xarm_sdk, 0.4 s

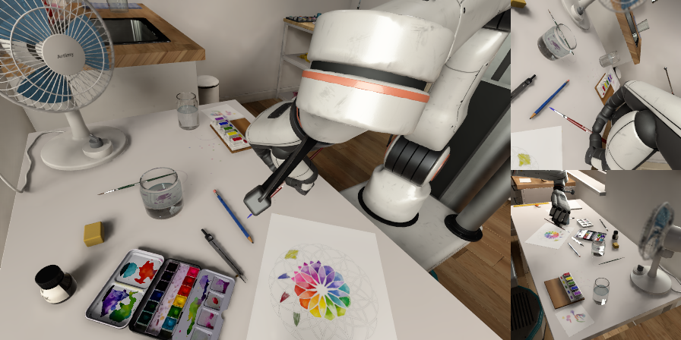R 448 -14 138, -44 -4 -90, 12 -99 -1, 0, tips 24 56 155, 27 77 156, 9 64 89, -15 61 80, -31 57 75. Base. Camera 686 247 436, -41 -66 -63, -87 48 7
arm.set_servo_cartesian([448.0, -14.3, 137.8, -179.2, 26.0, 7.2])
arm.set_gripper_position(0)
arm.move_thumb(24.3, 55.8, 155.0)
arm.move_index(26.7, 76.8, 156.0)
arm.move_middle(9.4, 64.2, 88.9)
arm.move_ring(-14.7, 61.3, 79.9)
arm.move_little(-31.4, 56.5, 74.5)
base.move(0.0, 0.0, 0.0)

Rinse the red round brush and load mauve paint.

arm.set_servo_cartesian([494.0, -97.3, 176.8, -180.1, 37.2, 17.6])
arm.move_thumb(25.6, 61.1, 152.0)
arm.move_index(27.6, 71.8, 153.3)
arm.move_ring(-14.1, 61.3, 80.1)
arm.move_little(-30.6, 56.5, 74.9)
base.move(-0.1, 0.1, 0.0)
